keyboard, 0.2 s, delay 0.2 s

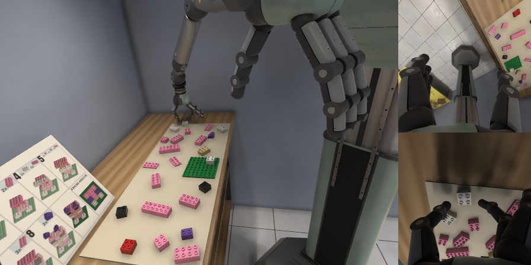R -139 502 1145, 0 100 1, 100 0 -4, 53, tips 0 -36 145, 23 102 129, 0 34 146, -23 102 129. L 92 103 263, 0 100 0, -61 0 79, 126, tips 0 76 145, 23 -74 147, 0 -74 147, -23 -74 147. Base. Camera 555, -5 46 88, 99 11 0

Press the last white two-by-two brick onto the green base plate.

R> f5 x32 thumb 0 6 0 middle 0 -6 0
